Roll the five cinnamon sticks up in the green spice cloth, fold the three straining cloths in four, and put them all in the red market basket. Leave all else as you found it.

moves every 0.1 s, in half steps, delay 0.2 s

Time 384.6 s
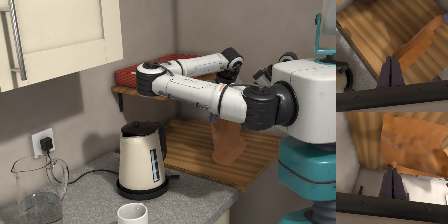C518 R567617628437571532455500411002e658620582 L539617590483590540592500539002e489560520

R470524520499496496500 L471522522e492508488
R470524520499496496500 L470524520503500501500e496504491
R470522520499496498500 L470524520504500502500e493510490
R470524520499496498500 L470522520504500502500
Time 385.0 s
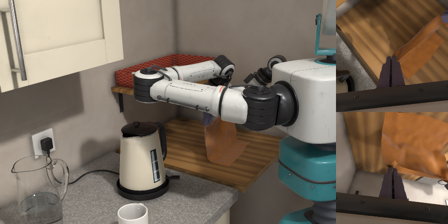C518 R560622633439574528458500409002e653616583 L532622595482589542592500538002e487563517

R471522522501496497500 L470520520504500502500
R470524520501496497500 L470524520503500501500
R472522519499496498500 L472522519503500501500
R483512511 L483512511503500501500
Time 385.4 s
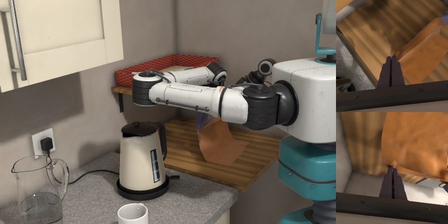C518 R553628638440576525462500408002e648613584 L526628599481587545592500538002e486565515

L495504503
R500498500502500499500
hold
R500500500
